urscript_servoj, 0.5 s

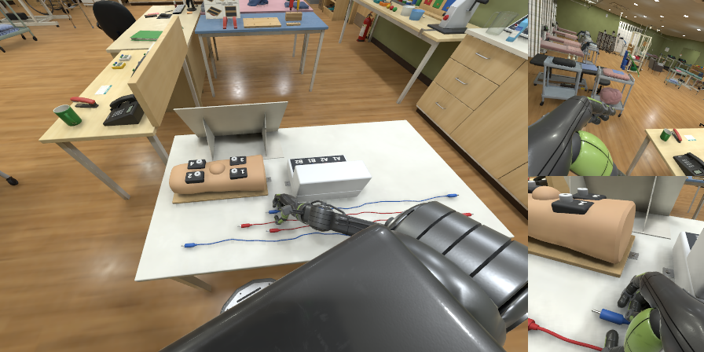R joints -19 49 -26 119 -1 -37 90, 348 -210 -3, 19 49 -85, 93 -36 0, 20, tips 17 22 106, 17 70 107, 6 44 74, -11 40 67, -21 39 59. L joints 23 105 20 126 66 -82 123, 420 410 588, 82 -18 -54, -31 -94 -16, 96, tips 15 12 123, 21 -106 124, 4 -106 125, -13 -107 122, -28 -104 102. Torso joints 468. Base. Head -27 53. Camera 86 -32 649, 54 -27 -80, -45 -89 0
servoj([-0.3365, 0.8468, -0.4499, 2.0848, -0.0189, -0.6535, 1.5692]) # right
rq_move(201) # right
set_thumb([0.017, 0.022, 0.106]) # right
set_index([0.017, 0.070, 0.107]) # right
set_middle([0.006, 0.044, 0.074]) # right
set_ring([-0.011, 0.040, 0.067]) # right
set_little([-0.021, 0.039, 0.059]) # right
servoj([0.3951, 1.8328, 0.3557, 2.2044, 1.1447, -1.4282, 2.1435]) # left
rq_move(0) # left
set_thumb([0.015, 0.012, 0.123]) # left
set_index([0.021, -0.106, 0.124]) # left
set_middle([0.004, -0.106, 0.125]) # left
set_ring([-0.013, -0.107, 0.122]) # left
set_little([-0.028, -0.104, 0.102]) # left
set_torso([0.468])
set_base([0.000, 0.000, 0.0000])
set_head([-0.4716, 0.9255])

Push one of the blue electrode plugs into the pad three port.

servoj([-0.3272, 0.8359, -0.4588, 2.0877, -0.0226, -0.6714, 1.5606]) # right
rq_move(202) # right
set_thumb([0.015, 0.023, 0.106]) # right
set_index([0.017, 0.071, 0.108]) # right
set_ring([-0.010, 0.040, 0.066]) # right
set_base([0.000, 0.000, -0.0001])
